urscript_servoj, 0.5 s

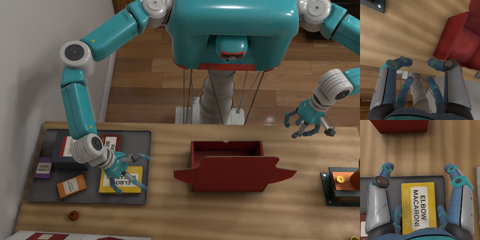R joints 73 64 -75 69 -57 71 -122, 555 -320 894, 1 49 -87, 70 -63 -35, 126, tips 0 -71 123, 68 0 123, 0 68 123, -70 0 123. L joints 67 67 -50 123 -88 85 45, 406 212 968, 11 -22 -97, 90 -39 19, 45, tips 0 29 123, 29 0 123, 0 -29 123, -29 0 123. Torso joints 404. Base. Camera 944 -151 1899, -51 -2 -86, -3 100 0
servoj([1.2727, 1.1113, -1.3045, 1.2049, -1.0015, 1.2423, -2.1212]) # right
rq_move(1) # right
set_thumb([0.000, -0.071, 0.123]) # right
set_index([0.068, 0.000, 0.123]) # right
set_middle([0.000, 0.068, 0.123]) # right
set_ring([-0.070, 0.000, 0.123]) # right
servoj([1.1726, 1.1734, -0.8732, 2.1463, -1.5288, 1.4911, 0.7839]) # left
rq_move(163) # left
set_thumb([0.000, 0.029, 0.123]) # left
set_index([0.029, 0.000, 0.123]) # left
set_middle([0.000, -0.029, 0.123]) # left
set_ring([-0.029, 0.000, 0.123]) # left
set_torso([0.404])
set_base([0.000, 0.000, 0.0000])

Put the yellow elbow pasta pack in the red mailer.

servoj([1.2554, 1.1036, -1.3079, 1.2307, -1.0112, 1.2222, -2.1240]) # right
rq_move(0) # right
set_thumb([0.000, -0.085, 0.115]) # right
set_index([0.086, 0.000, 0.115]) # right
set_middle([0.000, 0.085, 0.115]) # right
set_ring([-0.086, 0.000, 0.115]) # right
rq_move(164) # left
set_thumb([0.000, 0.029, 0.124]) # left
set_index([0.030, 0.000, 0.123]) # left
set_middle([0.000, -0.030, 0.123]) # left
